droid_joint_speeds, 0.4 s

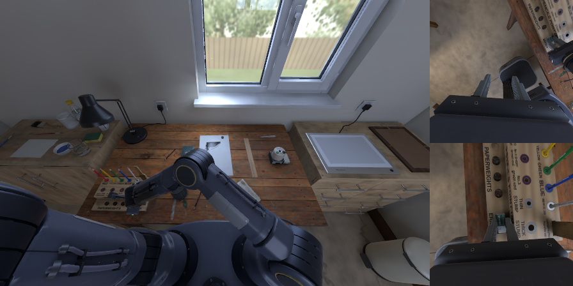R joints -56 88 20 68 -62 28 17, 279 396 38, 16 42 -89, 98 -1 18, 18. L joints 85 -21 -10 120 -2 61 -45, 30 471 283, 0 0 -100, 76 -64 0, 47. Torso joints 521. Base. Head 0 50. Camera 48 3 781, 64 0 -77, 0 -100 0

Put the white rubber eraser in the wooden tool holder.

[0.10, 0.04, 0.13, -0.06, 0.09, 0.11, -0.17, 1.00, 0.00, 0.00, 0.00, 0.00, 0.00, 0.00, 0.00, 0.57, 0.000, 0.000, 0.000, 0.000, 0.00, 0.00]
